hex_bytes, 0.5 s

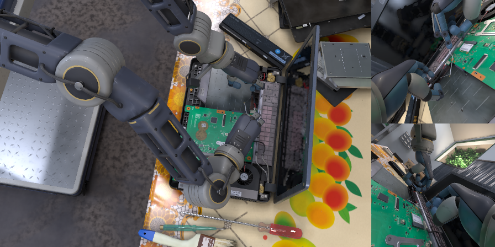R 127 884 323, 37 75 54, 43 -66 62, 0, tips 17 37 67, 14 40 104, 5 36 62, -8 34 56. L 124 904 415, 16 99 -4, -95 16 28, 11, tips 14 -23 91, 15 -57 92, 6 -37 62, -9 -34 56. Camera 936, -2 94 34, 100 2 0

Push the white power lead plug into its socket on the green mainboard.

800800800800800800FFF8008008008008008008008008008008008007A77A883E9827F97C0E0B8027FF7F78038207F58008008008008007F2
